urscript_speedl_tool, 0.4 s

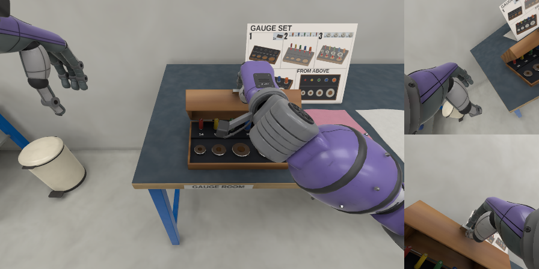R 100 246 399, 1 70 72, 0 -72 70, 4, tips 15 33 124, 21 52 125, 4 52 124, -12 53 122. L -239 186 282, 0 100 0, 0 0 -100, 61, tips 15 -9 125, 21 -84 125, 4 -85 125, -12 -85 122. Base. Head 0 46. Camera 1289, 0 72 70, 100 0 0

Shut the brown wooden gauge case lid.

speedl(in_tool([-0.001, -0.112, -0.024, -0.42, -0.01, 0.01]), a=5) # right
rq_move(255) # right
set_thumb([0.000, 0.000, 0.000]) # right
set_index([0.000, 0.000, 0.000]) # right
set_middle([0.000, 0.000, 0.000]) # right
set_ring([0.000, 0.000, 0.000]) # right
speedl(in_tool([0.000, 0.000, 0.000, 0.00, 0.00, 0.00]), a=5) # left
rq_move(93) # left
set_thumb([0.000, 0.000, 0.000]) # left
set_index([0.000, 0.000, 0.000]) # left
set_middle([0.000, 0.000, 0.000]) # left
set_ring([0.000, 0.000, 0.000]) # left
set_base([0.000, 0.000, 0.000])
set_head([0.00, 0.00])
